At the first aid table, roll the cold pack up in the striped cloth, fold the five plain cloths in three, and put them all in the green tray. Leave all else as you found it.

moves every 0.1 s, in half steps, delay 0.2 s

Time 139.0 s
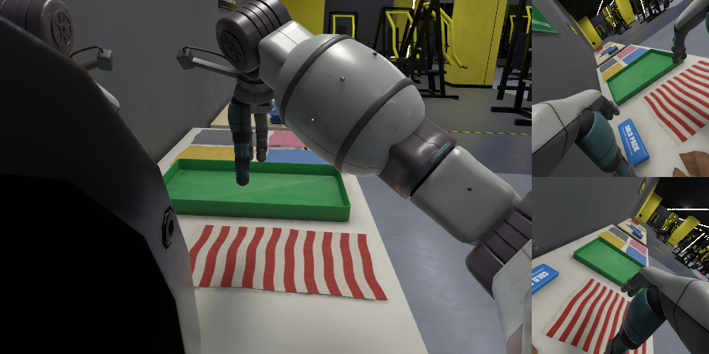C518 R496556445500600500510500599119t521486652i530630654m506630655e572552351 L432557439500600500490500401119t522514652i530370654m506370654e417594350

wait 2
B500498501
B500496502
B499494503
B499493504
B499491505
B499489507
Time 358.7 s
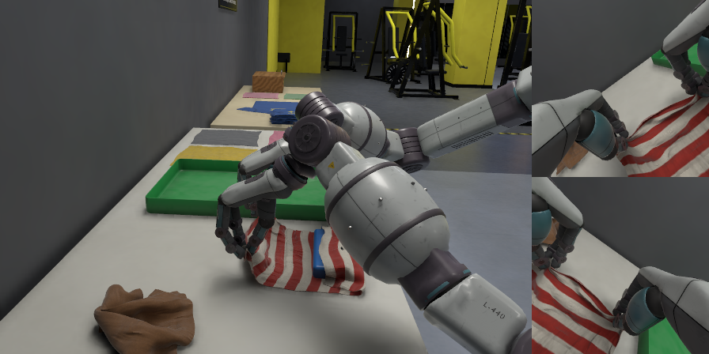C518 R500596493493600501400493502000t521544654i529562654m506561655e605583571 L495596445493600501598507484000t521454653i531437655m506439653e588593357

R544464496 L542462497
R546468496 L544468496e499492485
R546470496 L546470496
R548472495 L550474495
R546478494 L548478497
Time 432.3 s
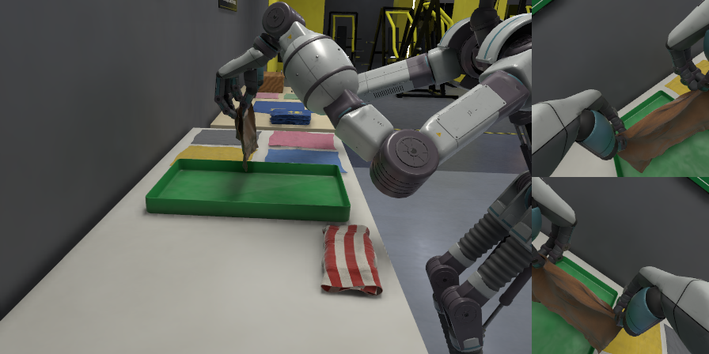C518 R486553599500600500400500503000t521553651i530566653m506566653e568559678 L482554549500600500599500488000t521451652i530433654m506436653e574565479

R462510485 L463510483500498500500
R460512485 L462512485
R462514485500498500500 L462514487
R464516486 L464516486
R464516486 L464516486
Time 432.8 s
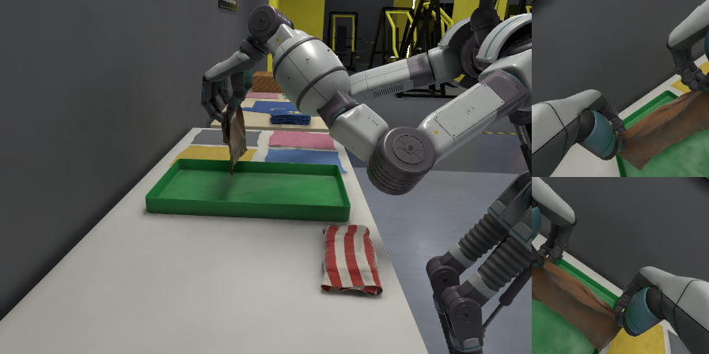C518 R477555595500600500400500502000t521553651i530565653m506567653e566557672 L473556545500600500599500489000t521451652i530433654m506436653e572564481

R466516488 L466516488
R465516490 L465516490
R467518490 L467518490500498502500
R467520490m500497499 L467518490
R467524490 L469522491
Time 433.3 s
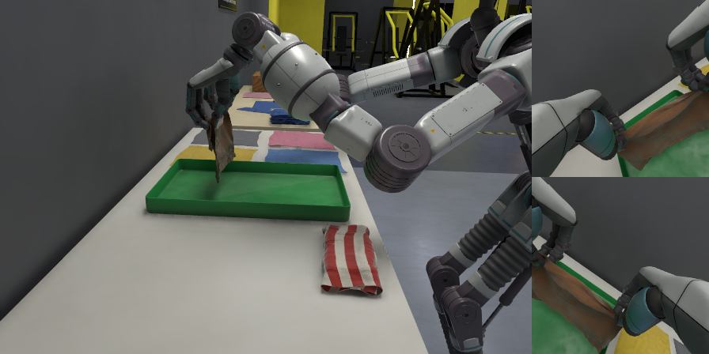C518 R467560592500600500400500502000t521553650i530565653m506567653e564556667 L463561542500600500599500489000t521451652i530433654m506436653e571564483

R469524491 L469524491
R471528491t502510497e496496489 L469528493
R471530493 L469530493
R470532495 L470532495
R472532496i500491497 L474534496500500500500
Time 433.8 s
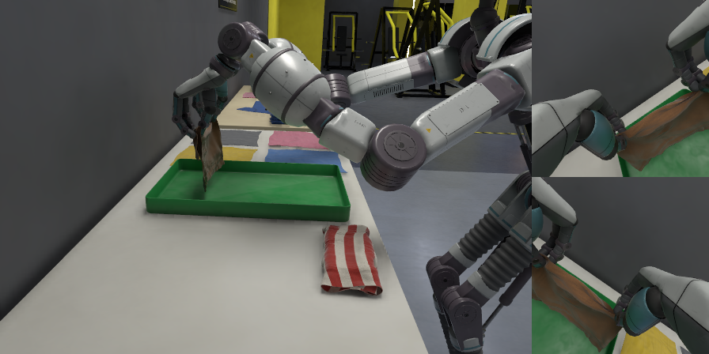C518 R459567590500600500400500502000t521553651i530566653m506566653e563555663 L455568540500600500599500490000t521451652i530433654m506436653e570564486

R476534497 L476534497
R478534499t502510496 L478534497
R480536499 L480534499
R480536499t502511496 L479536501
R477536501 L477534501
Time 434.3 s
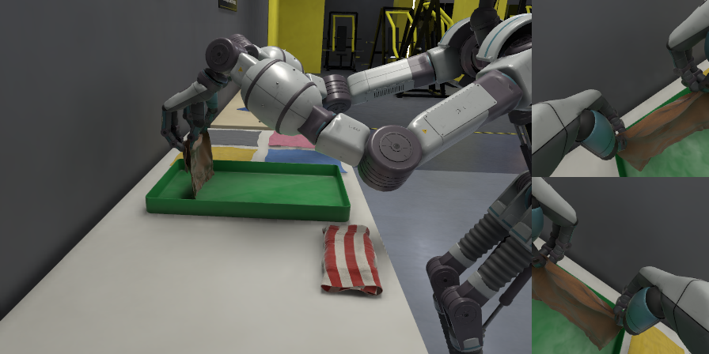C518 R453575590500600500400500502000t521553651i530565654m506566653e563557659 L449576539500600500599500490000t521451652i530433654m506436653e569566489

R473532502 L473532502
R470530503 L471530502
R471528502 L471530502
R471530500 L471530502
R473528500 L473530502
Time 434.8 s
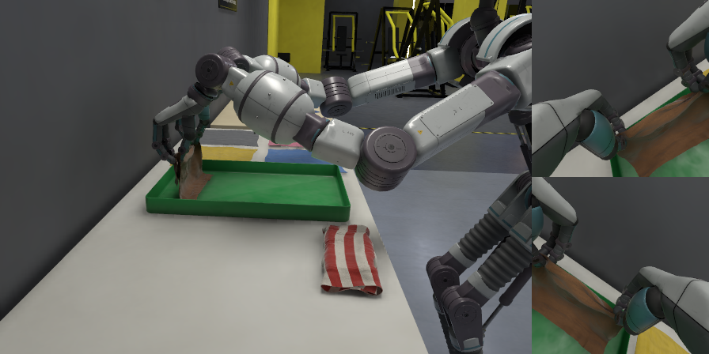C518 R447583590501600500400501502000t521553651i530565654m506567653e563558655 L443584539500600500599499490000t521451652i530433654m506436653e567567493

R475528502 L475528502
R477524503 L477524501
R484518500 L481516502
R487512501 L488512499
hold
